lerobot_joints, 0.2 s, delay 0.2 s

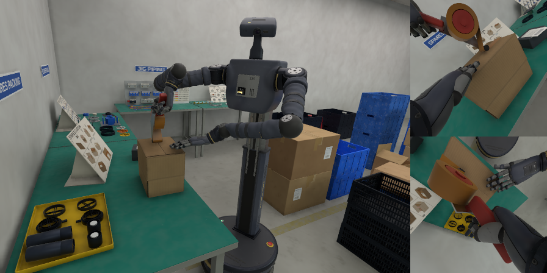R joints 72 47 -65 115 54 -98 -88, 567 -245 410, 82 -41 -41, -28 34 -90, 0, tips 41 63 102, 20 38 75, 5 40 73, -10 38 59, -22 38 54. L joints 60 19 -105 106 -1 -43 73, 420 -130 179, 21 -28 -94, -56 75 -35, 29, tips 57 -103 74, 27 -142 99, 4 -152 103, -18 -144 98, -40 -123 85. Torso joints 868. Base. Camera 1252 554 625, -78 -55 -30, -59 80 5
{"right_j1.pos": 72.1, "right_j2.pos": 46.5, "right_j3.pos": -64.6, "right_j4.pos": 115.2, "right_j5.pos": 54.2, "right_j6.pos": -98.5, "right_j7.pos": -88.2, "right_grip.pos": 0, "right_thumb_x.pos": 40.7, "right_thumb_y.pos": 62.9, "right_thumb_z.pos": 102.3, "right_index_x.pos": 20.0, "right_index_y.pos": 38.4, "right_index_z.pos": 75.2, "right_middle_x.pos": 5.3, "right_middle_y.pos": 40.2, "right_middle_z.pos": 73.4, "right_ring_x.pos": -9.9, "right_ring_y.pos": 37.5, "right_ring_z.pos": 58.6, "right_little_x.pos": -22.2, "right_little_y.pos": 37.7, "right_little_z.pos": 54.1, "left_j1.pos": 60.4, "left_j2.pos": 18.5, "left_j3.pos": -104.6, "left_j4.pos": 106.1, "left_j5.pos": -0.7, "left_j6.pos": -42.8, "left_j7.pos": 73.2, "left_grip.pos": 30, "left_thumb_x.pos": 57.0, "left_thumb_y.pos": -103.1, "left_thumb_z.pos": 74.4, "left_index_x.pos": 26.5, "left_index_y.pos": -141.7, "left_index_z.pos": 99.4, "left_middle_x.pos": 4.0, "left_middle_y.pos": -152.0, "left_middle_z.pos": 103.3, "left_ring_x.pos": -17.9, "left_ring_y.pos": -144.1, "left_ring_z.pos": 98.3, "left_little_x.pos": -40.2, "left_little_y.pos": -123.4, "left_little_z.pos": 84.8, "t1.pos": 867.9, "forward.pos": 0.0, "left.pos": 0.0, "turn_left.pos": 0.0}

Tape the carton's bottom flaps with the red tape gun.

{"right_j1.pos": 71.5, "right_j2.pos": 47.2, "right_j3.pos": -64.4, "right_j4.pos": 115.6, "right_j5.pos": 53.6, "right_j6.pos": -97.2, "right_j7.pos": -88.1, "right_grip.pos": 0, "right_thumb_x.pos": 33.8, "right_thumb_y.pos": 74.0, "right_thumb_z.pos": 96.9, "right_index_x.pos": 20.2, "right_index_y.pos": 42.7, "right_index_z.pos": 52.6, "right_middle_x.pos": 7.5, "right_middle_y.pos": 41.3, "right_middle_z.pos": 53.5, "right_ring_x.pos": -10.0, "right_ring_y.pos": 37.5, "right_ring_z.pos": 59.0, "right_little_x.pos": -21.3, "right_little_y.pos": 37.9, "right_little_z.pos": 54.0, "left_j1.pos": 63.9, "left_j2.pos": 17.0, "left_j3.pos": -108.2, "left_j4.pos": 104.9, "left_j5.pos": 7.8, "left_j6.pos": -42.4, "left_j7.pos": 70.9, "left_grip.pos": 28, "left_thumb_x.pos": 55.5, "left_thumb_y.pos": -103.7, "left_thumb_z.pos": 74.2, "left_index_x.pos": 26.4, "left_index_y.pos": -143.4, "left_index_z.pos": 96.9, "left_middle_x.pos": 4.3, "left_middle_y.pos": -153.1, "left_middle_z.pos": 102.1, "left_ring_x.pos": -18.1, "left_ring_y.pos": -144.5, "left_ring_z.pos": 97.9, "left_little_x.pos": -40.1, "left_little_y.pos": -122.1, "left_little_z.pos": 85.1, "t1.pos": 868.3, "forward.pos": 0.0, "left.pos": 0.0, "turn_left.pos": 0.0}
